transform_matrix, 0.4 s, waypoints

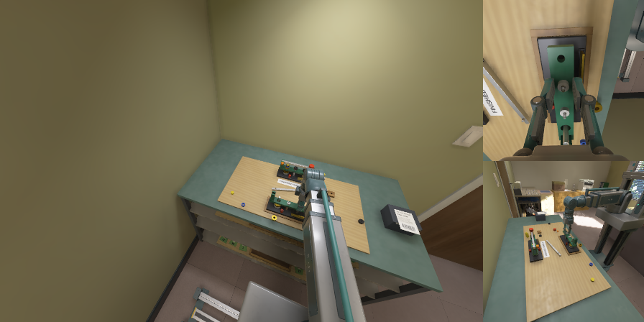R 568 84 95, 0 0 -100, -100 0 0, 27. Base. Camera 32 201 844, 68 27 -69, 37 -93 0
matrix: 0.003 -1.000 -0.001 0.568 -1.000 -0.003 0.000 0.084 0.000 0.001 -1.000 0.095; gripper: 0.027
base: 0.000 0.000 0.000

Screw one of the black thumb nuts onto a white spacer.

matrix: 0.042 -0.999 -0.001 0.570 -0.999 -0.042 0.000 0.079 0.000 0.001 -1.000 0.120; gripper: 0.043
